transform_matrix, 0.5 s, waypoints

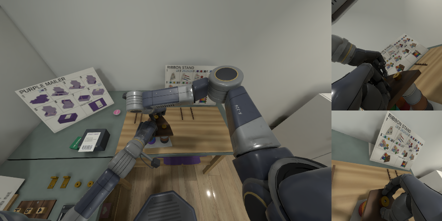R 511 -18 163, 1 -1 -100, 72 -70 1, 26, tips 10 26 124, 24 67 125, 6 66 125, -10 43 57, -22 41 51. L 429 -6 154, 51 -30 -81, -70 40 -59, 0, tips 21 -44 80, 17 -51 125, 6 -44 75, -10 -40 66, -23 -38 59. Base. Camera 109 -10 643, 67 -10 -73, -15 -99 0
right matrix: 0.697 0.717 0.009 0.511 0.718 -0.696 -0.009 -0.018 0.000 0.013 -1.000 0.163; gripper: 0.026; thumb: 0.010 0.026 0.124; index: 0.024 0.067 0.125; middle: 0.006 0.066 0.125; ring: -0.010 0.043 0.057; little: -0.022 0.041 0.051
left matrix: -0.499 -0.699 0.512 0.429 -0.867 0.399 -0.299 -0.006 0.005 -0.593 -0.805 0.154; gripper: 0.000; thumb: 0.021 -0.044 0.080; index: 0.017 -0.051 0.125; middle: 0.006 -0.044 0.075; ring: -0.010 -0.040 0.066; little: -0.023 -0.038 0.059
base: 0.000 0.000 0.000

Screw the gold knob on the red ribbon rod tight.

right matrix: -0.087 0.996 0.003 0.511 0.996 0.087 -0.009 -0.020 -0.009 0.003 -1.000 0.162; gripper: 0.032; thumb: 0.015 0.023 0.124; index: 0.024 0.070 0.126; middle: 0.007 0.070 0.126; ring: -0.010 0.041 0.064; little: -0.021 0.039 0.058
left matrix: -0.495 -0.713 0.497 0.431 -0.869 0.408 -0.280 -0.007 -0.003 -0.571 -0.821 0.140; index: 0.018 -0.045 0.123; ring: -0.010 -0.041 0.066
